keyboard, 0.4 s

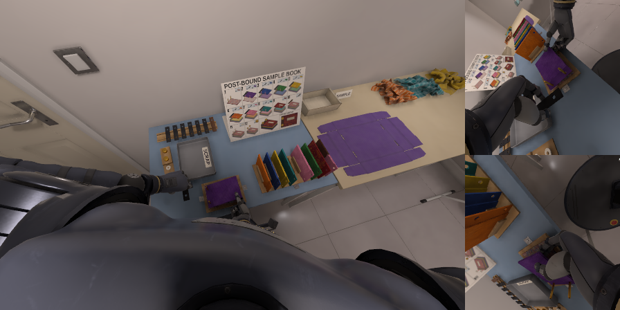R 23 684 146, -32 19 93, 26 96 -11, 14, tips 15 32 124, 23 61 125, 8 61 125, -9 40 62, -21 38 56. L -200 638 169, -4 98 17, -97 0 -26, 9, tips 15 -30 124, 15 -66 126, 7 -44 67, -10 -41 60, -21 -40 54. Base. Head 13 63. Camera 736, 0 89 45, 100 0 0

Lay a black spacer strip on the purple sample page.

R> d14 f1 z2 index 1 1 0 middle -2 1 1 ring 0 0 1 little 0 0 1 L> x9
